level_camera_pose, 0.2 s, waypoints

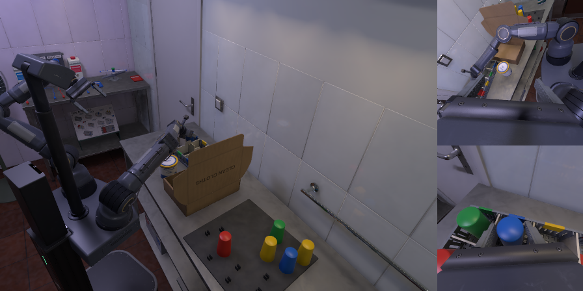R -136 988 1551, 35 64 68, 89 0 -46, 64. L -558 612 1199, 74 66 -16, -51 40 -76, 110. Base. Camera 1982, 3 57 82, 100 -6 0
R466747638535564568589500454064 L360653550574566484449540424110 B500500500

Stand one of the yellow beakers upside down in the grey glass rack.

R466744637535564568589500454064
